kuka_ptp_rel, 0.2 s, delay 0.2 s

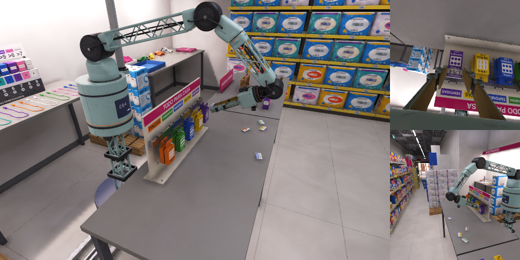R joints -9 72 66 8 104 6, 694 154 1045, -89 0 -45, 0 -100 0, 53. Torso joints 340. Base. Camera 1068 -980 1574, -36 79 -50, 91 41 -1

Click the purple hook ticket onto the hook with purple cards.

PTP_REL {A1 -0.04, A2 -0.38, A3 1.18, A4 0.10, A5 -0.58, A6 -0.19}
GRIP(43.6)
